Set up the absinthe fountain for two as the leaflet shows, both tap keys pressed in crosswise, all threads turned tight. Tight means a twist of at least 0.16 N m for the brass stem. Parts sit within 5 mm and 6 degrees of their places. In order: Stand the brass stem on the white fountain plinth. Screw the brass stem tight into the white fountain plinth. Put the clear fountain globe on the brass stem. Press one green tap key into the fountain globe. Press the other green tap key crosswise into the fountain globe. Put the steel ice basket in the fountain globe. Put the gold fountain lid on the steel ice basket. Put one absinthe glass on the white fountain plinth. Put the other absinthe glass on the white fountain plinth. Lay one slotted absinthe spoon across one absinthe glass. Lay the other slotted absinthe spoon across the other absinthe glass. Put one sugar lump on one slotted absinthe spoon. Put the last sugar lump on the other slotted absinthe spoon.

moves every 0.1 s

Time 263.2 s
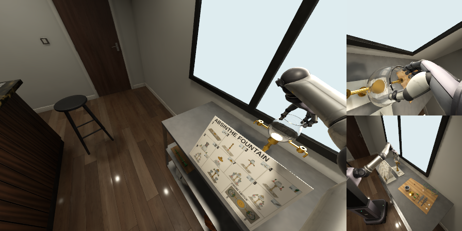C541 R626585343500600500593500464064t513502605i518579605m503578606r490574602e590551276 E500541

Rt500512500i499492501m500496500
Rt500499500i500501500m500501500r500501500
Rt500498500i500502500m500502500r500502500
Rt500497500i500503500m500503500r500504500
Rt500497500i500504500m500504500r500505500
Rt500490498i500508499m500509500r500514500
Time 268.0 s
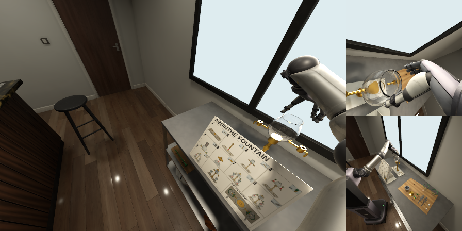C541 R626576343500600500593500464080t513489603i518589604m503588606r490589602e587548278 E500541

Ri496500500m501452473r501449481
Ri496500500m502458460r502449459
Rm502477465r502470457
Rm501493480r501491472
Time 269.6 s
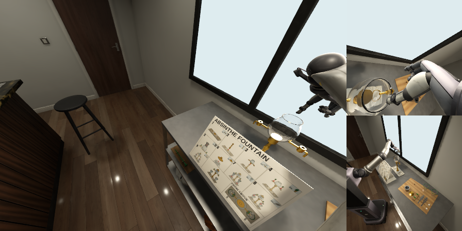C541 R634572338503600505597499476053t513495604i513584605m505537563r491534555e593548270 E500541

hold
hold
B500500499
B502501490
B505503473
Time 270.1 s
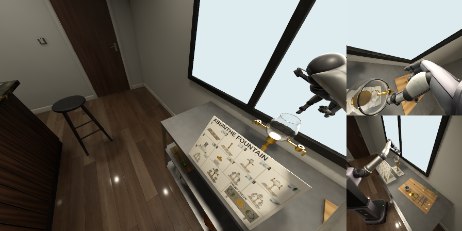C541 R634572338503600505597499476053t513495604i513584605m505537563r491534555e593548270 E500541

B508505455
B509507444
B510507440
B510507443
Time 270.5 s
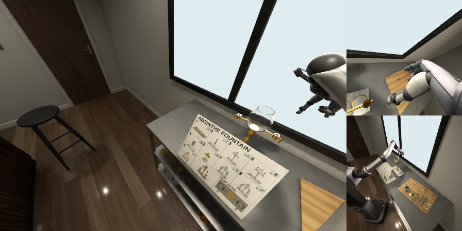C541 R634572338503600505597499476053t513495604i513584605m505537563r491534555e593548270 E500541

B508505453
R499499500 B505503470
B502502486
B502502485
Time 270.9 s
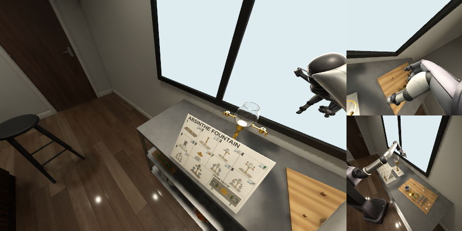C541 R634572338502600505597499476053t513495604i513584605m505537563r491534555e593548270 E500541

B505503471
B509505454
B511507443
B511507439
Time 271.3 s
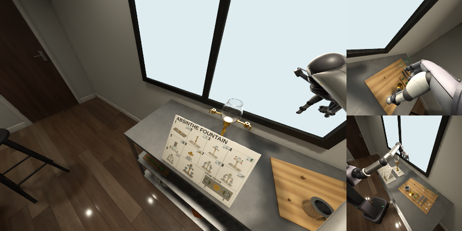C541 R634572338503600505597499476053t513495604i513584605m505537563r491534555e592548271 E500541

B510506444
B508505455
B505504472
B503502487
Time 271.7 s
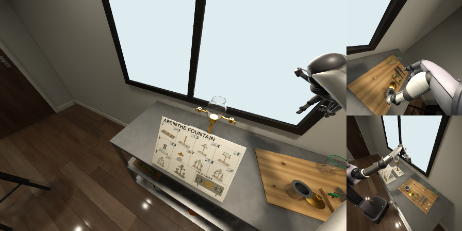C541 R634572338502600505597499476053t513495604i513584605m505537563r491534555e593548270 E500541

B504502485
B508503469
B513505452
B515506442
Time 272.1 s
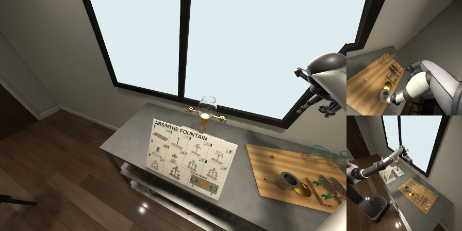C541 R634572338503600505597499476053t513495604i513584605m505537563r491534555e592548271 E500541

B516506440
B514506446
B511505458
B506503476
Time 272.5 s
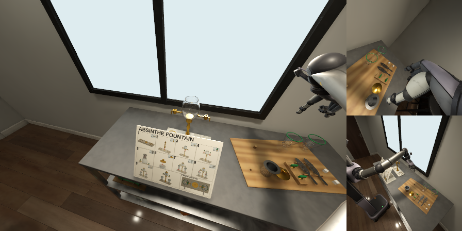C541 R634572338503600505597499476053t513495604i513584605m505537563r491534555e593548270 E500541

B503501487
B506502482
B512505465
B518508450
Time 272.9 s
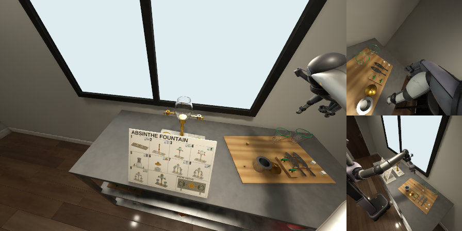C541 R634572339503600505597499476053t513495604i513584605m505537563r491534555e592548271 E500541

B520510442
B520509441
B518508448
B513506461
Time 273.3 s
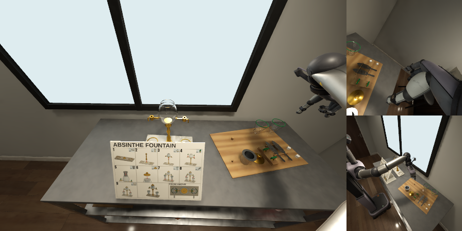C541 R634572338503600505597499476053t513495604i513584605m505537563r491534555e593548270 E500541

B507503480
hold
hold
R501509500501498500500t500503501 B500500500
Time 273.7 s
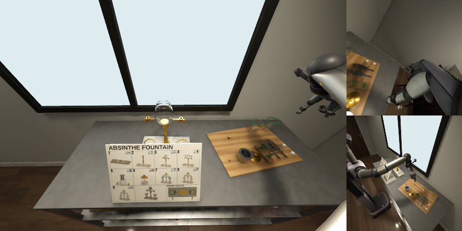C541 R634572338503600505597499476053t513495604i513584605m505537563r491534555e593548270 E500541

R503520502502496500500t500506501i500498501
R506533503503494500500t500518502i500485503m500500498r500500498
R508541504504493500500t499505500i499494500m500500499r501500500
R508544504504493501500t499502499i499495499m500499500r500500501
